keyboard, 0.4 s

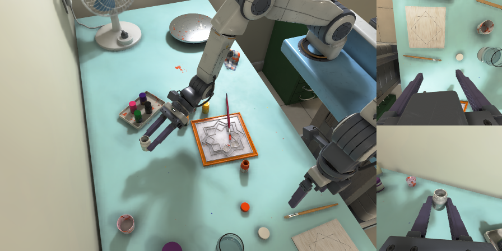R -122 711 467, -68 37 -63, -65 8 76, 31. L 287 628 267, -1 100 0, -89 0 -45, 78. Camera 793, 0 80 60, 100 0 0

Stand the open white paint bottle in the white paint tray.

R> d8 r3 w93 i2 e5 j1 x30
